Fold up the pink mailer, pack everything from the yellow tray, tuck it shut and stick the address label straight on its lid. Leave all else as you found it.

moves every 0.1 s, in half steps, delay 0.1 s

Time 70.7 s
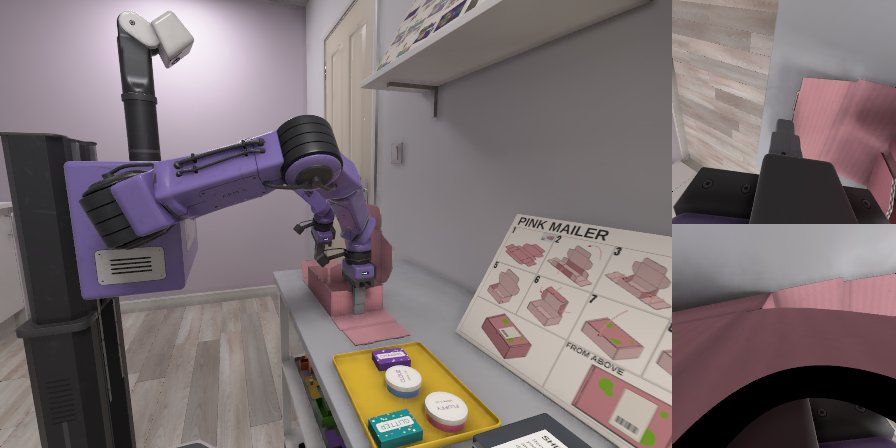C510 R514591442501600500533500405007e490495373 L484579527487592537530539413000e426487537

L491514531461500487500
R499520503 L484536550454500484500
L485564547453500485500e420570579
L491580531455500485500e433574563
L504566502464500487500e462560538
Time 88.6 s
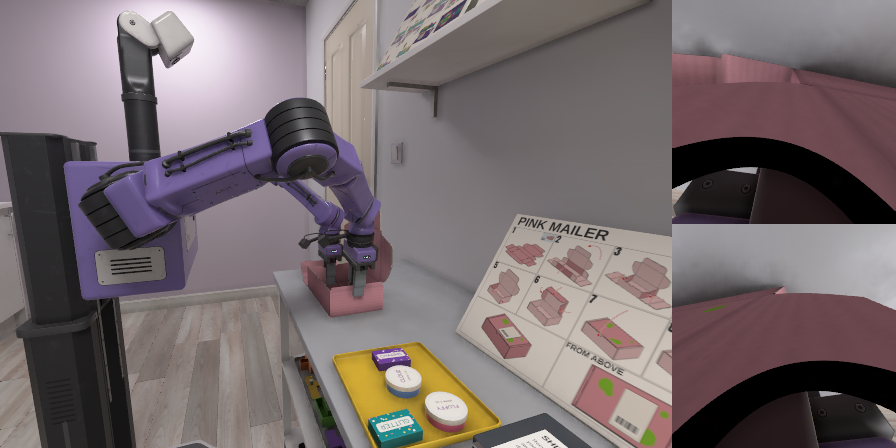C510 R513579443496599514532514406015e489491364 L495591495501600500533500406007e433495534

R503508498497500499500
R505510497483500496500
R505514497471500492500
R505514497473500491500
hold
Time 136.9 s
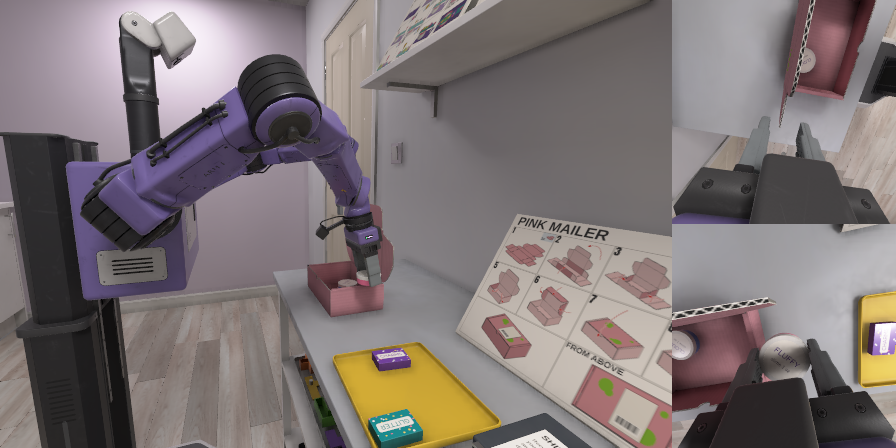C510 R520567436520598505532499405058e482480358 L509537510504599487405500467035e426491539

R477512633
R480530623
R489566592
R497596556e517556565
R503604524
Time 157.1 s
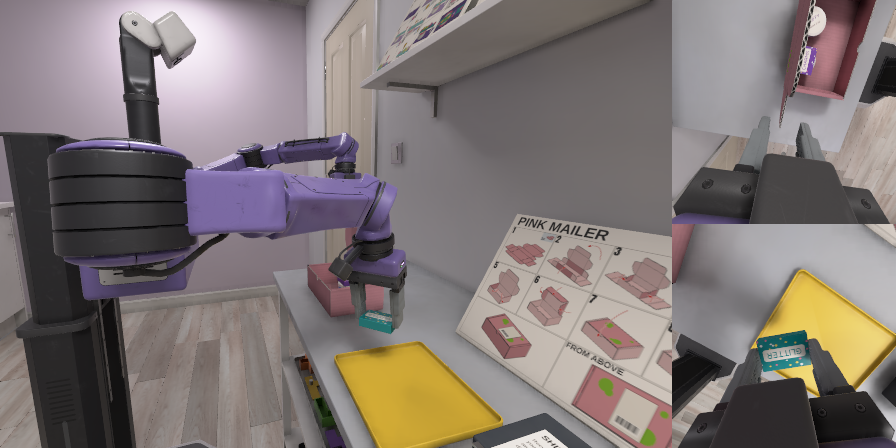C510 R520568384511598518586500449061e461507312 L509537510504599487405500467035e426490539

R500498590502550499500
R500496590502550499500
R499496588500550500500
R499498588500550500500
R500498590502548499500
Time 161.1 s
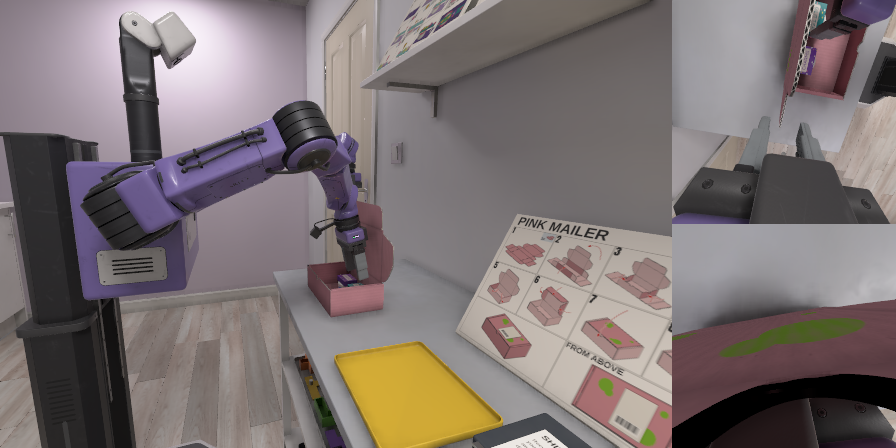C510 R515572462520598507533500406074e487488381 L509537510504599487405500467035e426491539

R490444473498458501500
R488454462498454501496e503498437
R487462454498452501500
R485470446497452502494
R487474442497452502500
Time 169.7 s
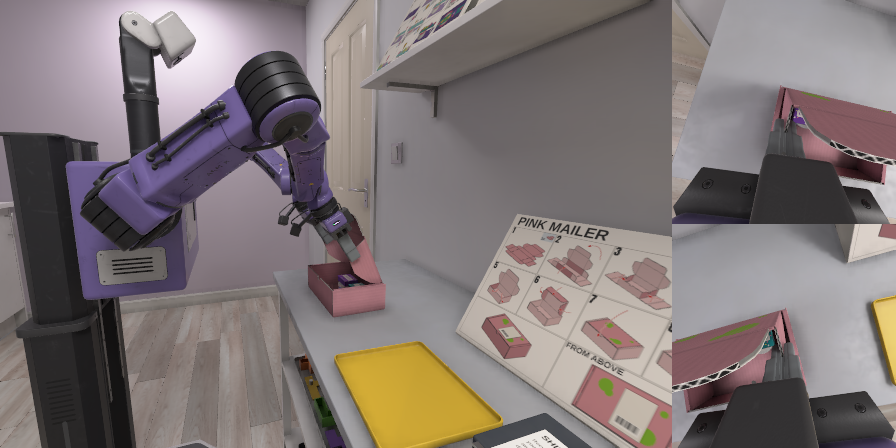C510 R512556445550585515526502403003e481478359 L495556493549585519538498408002e414476539

R481528493510500468500 L481530493511500469500
R485522495509500473500 L485524495508500476500
R491514496507500484500 L491516496505500485500
L496508498
R498502501
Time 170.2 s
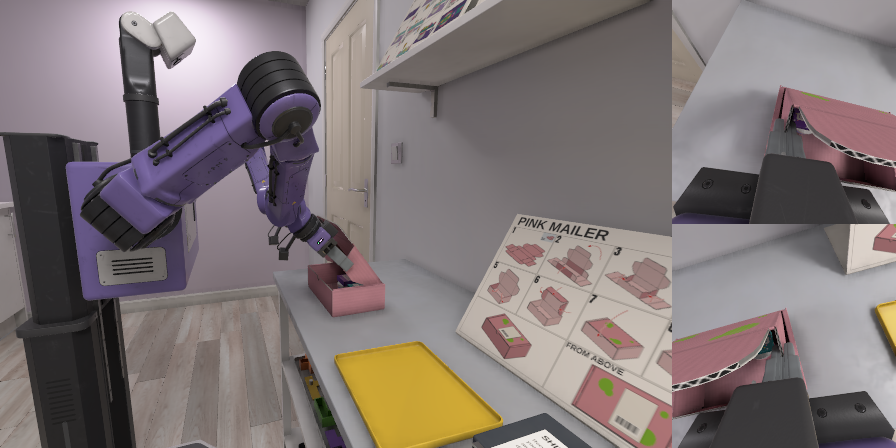C510 R508561444568570522527504404003e481478362 L491561492568569525538496408002e417477537

hold
hold
R498500501498500501511
hold
hold
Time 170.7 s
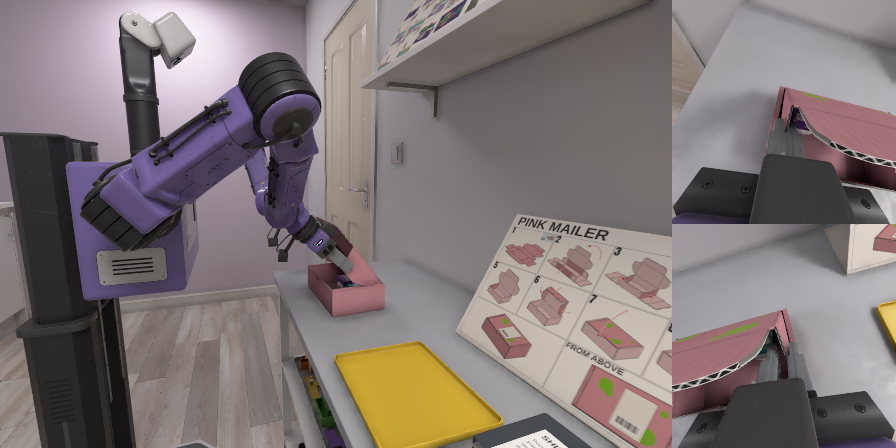C510 R508562444569569522527504404014e481478362 L491561492568569525538496408002e417477537

hold
R497496499
R488482496
R476466492
R469456489e481478477
R470454486
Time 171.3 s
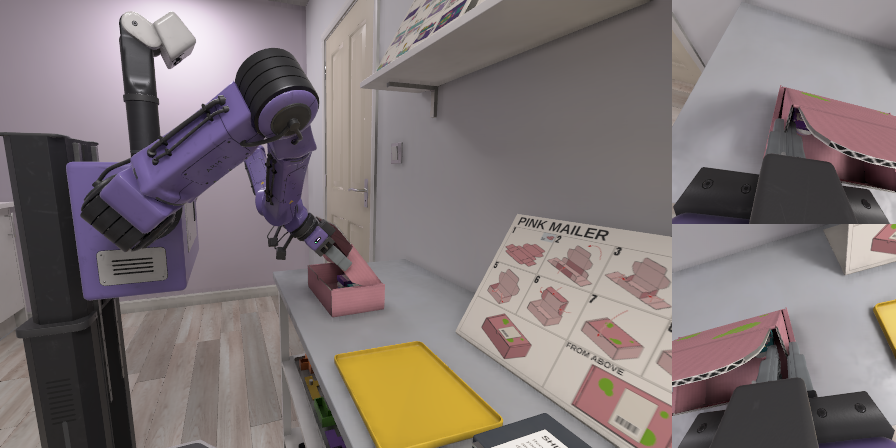C510 R507560443568570522527504404014e480476361 L491561492568569525538496408002e417477537

R485450469498498504500
R500442455496498509495
R508428457492496517500
R504414472488494526493e465494430
R497404492484490531500e470488460
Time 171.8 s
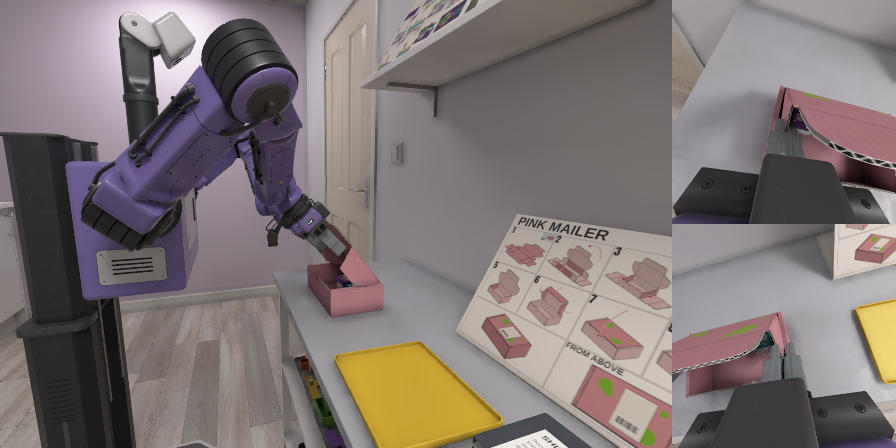C510 R503548437565573522528504404007e474473349 L491561492568569525538496408002e417477537

R489402509484490531500e477482486
R480414532485490528500e486472523
R469434552489492524500
R461462574493496516500
R460486587
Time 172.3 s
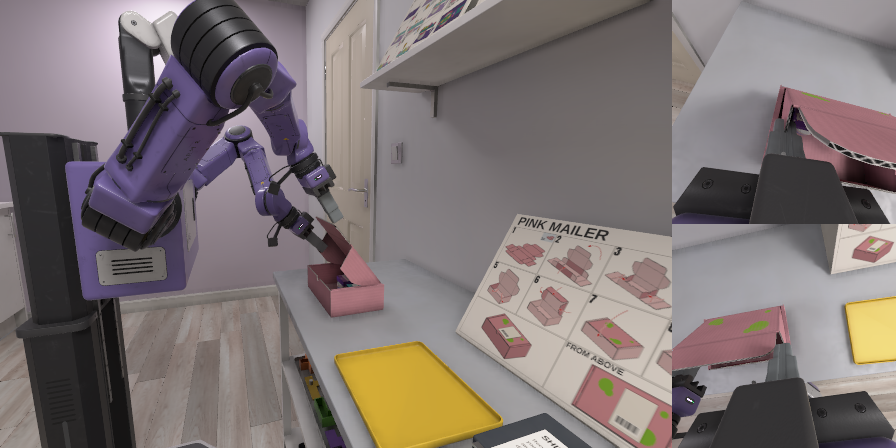C510 R501529439547586517534500406000e469469347 L491561491568569525538496408002e417477537

R463506592499500503500e504476597
R473522588
R489530566
R505534537
R512530516
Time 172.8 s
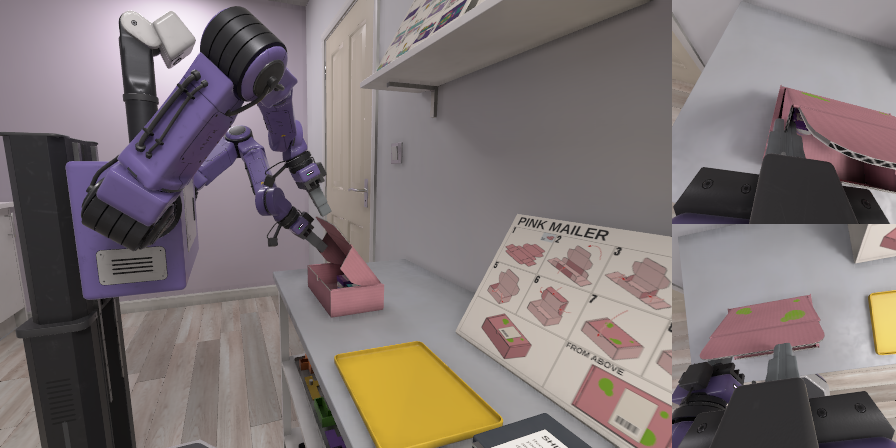C510 R494529455544588516534500406000e470463366 L491561491568569525538496408002e417477537

R512526504
hold
hold
R503504501
hold
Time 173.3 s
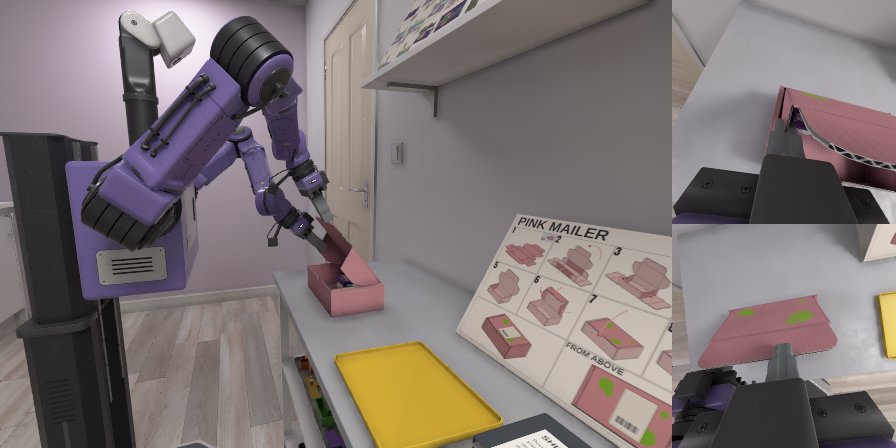C510 R495534459544588516534500406000e471464369 L491561492568569525538496408002e417477537

hold
L500502500498500501512
hold
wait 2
L495492496
L485476491
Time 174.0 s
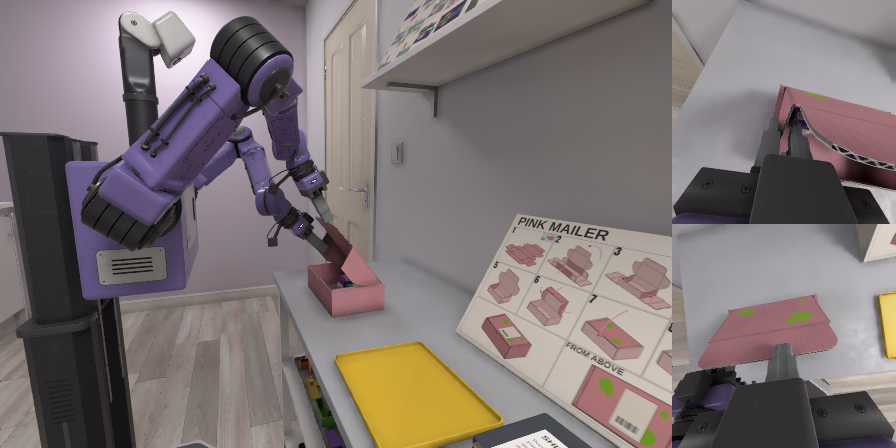C510 R496534459544588516534500406000e471465369 L491562492568569525538496408015e417477537

L474460485
L469454484e468478501
L471460495500504507500
L476470515499508522500
L483474529498512534496
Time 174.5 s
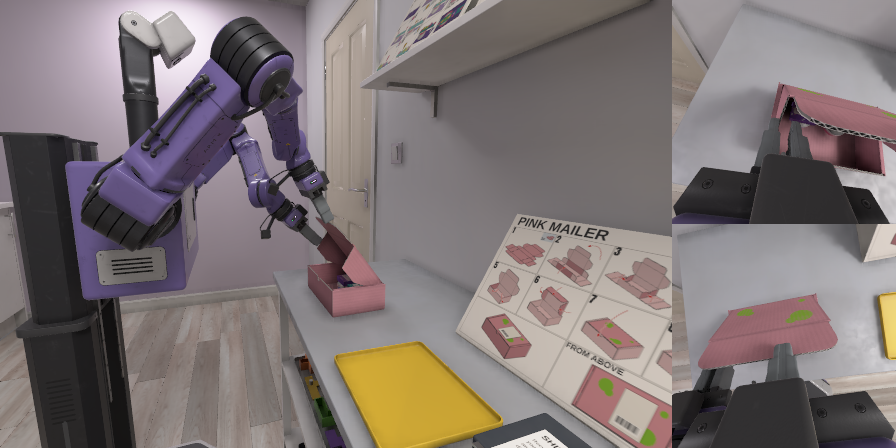C510 R496534459544588516534500406000e471465369 L486555489567570524537496407014e412473538

L488474534495514541500
L492470529496516543500
L497464521494516544500
L501458513496516543496
L505456508494516544500e511498495
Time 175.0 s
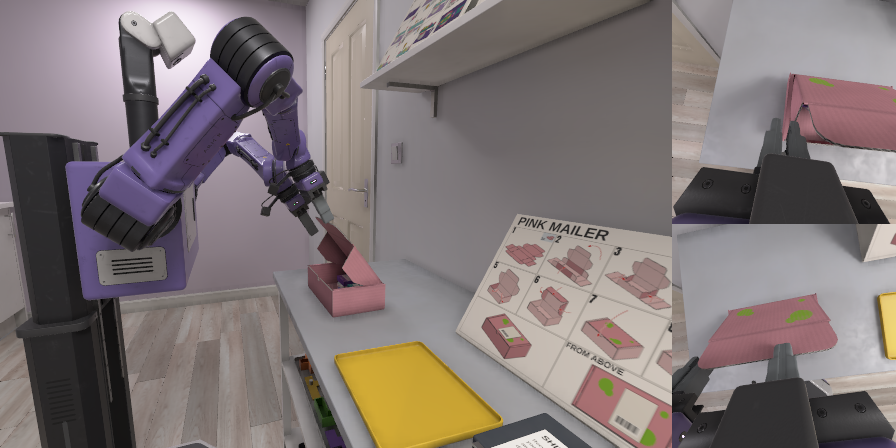C510 R496534459544588516534500406000e471465369 L483549495548586517528503404010e402474543

L519462507497522537495
L540472511498532527500
L561484514502540518500
L574490517503546512500
L578496512505546511500e559528489
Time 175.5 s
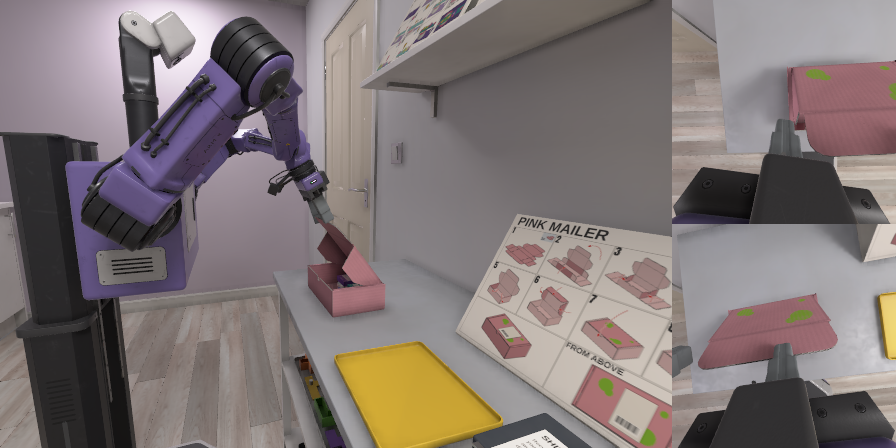C510 R496534459544588516534500406000e471465369 L489541497528596508508506401000e407475542

L578502508505546511500
L576512497504546510500
L571524486504548510500
L567534475504548510500
L559540466504548510500
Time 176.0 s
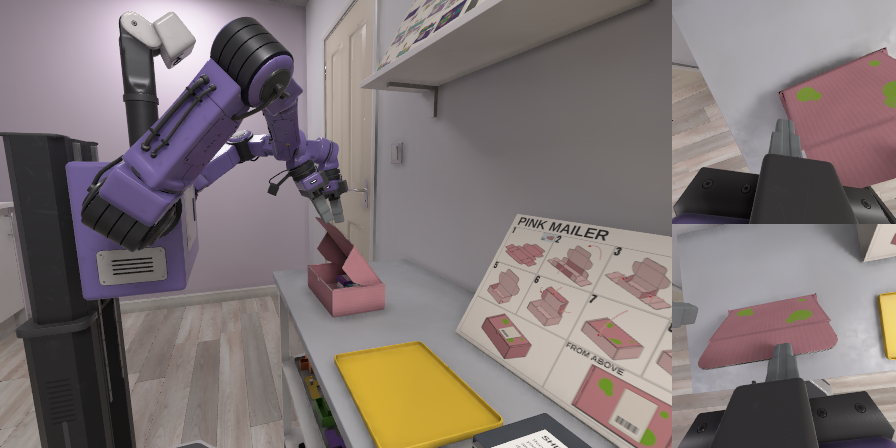C510 R496534459544588516534500406000e471465369 L503542498522598503477508403000e420481538

L555544460505546508500
L553546460505546508500e564544460
L552546458504546510500
L550548459504548510500
L549550458504548510500
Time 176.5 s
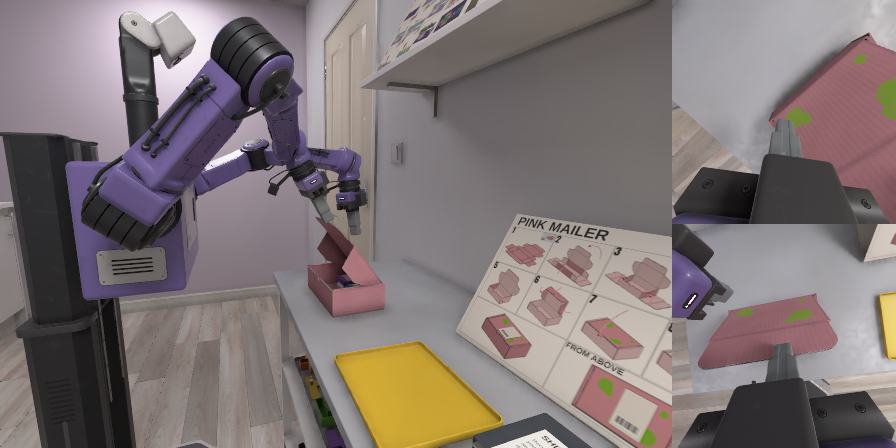C510 R496534459544588516534500406000e471465369 L517551490513599499442507419000e435489529

L544552458504548510500
L539556457504546510500
L530562458504546510500
L522566460505546508500
L516568462504546507500e531558452
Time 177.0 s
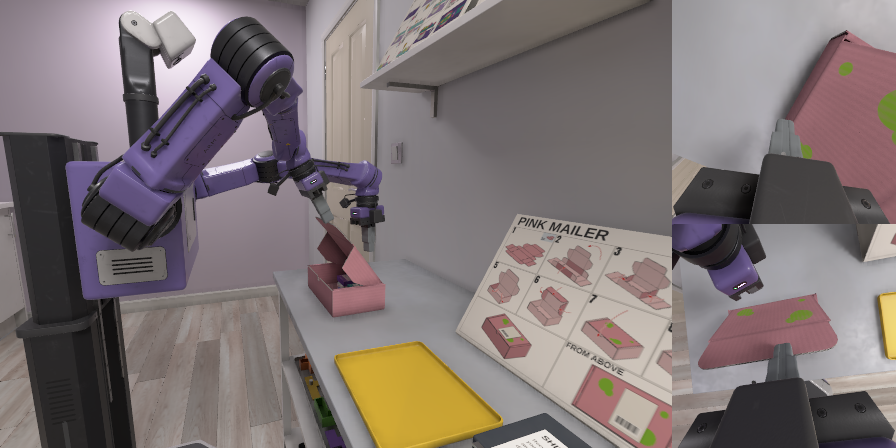C510 R496534459544588516534500406000e471465369 L525562481505600498417503444000e446499516

L506568468504538507500
L496566479502524503500
L488554489
L484536493
R492510498 L485516495
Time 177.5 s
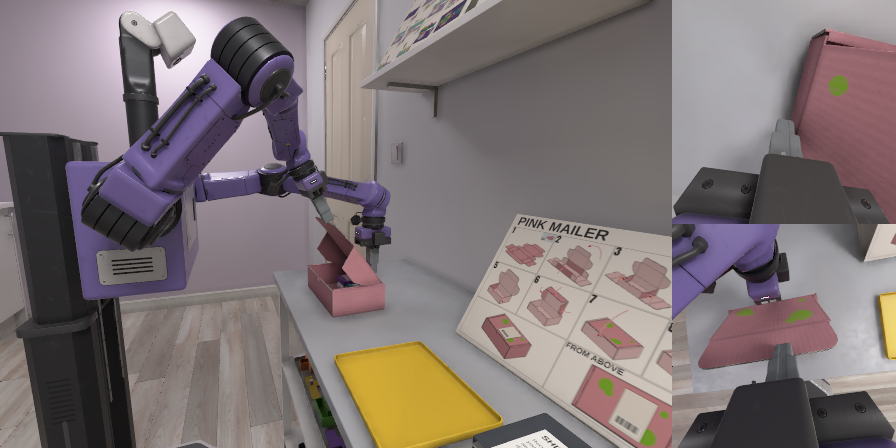C510 R496534459544588516534500406000e471465369 L526576475500600500406500465000e451509509

R478524490 L491506496
R464540487e502502499
R460556485
R465564486498500501500
R475570490498500504500
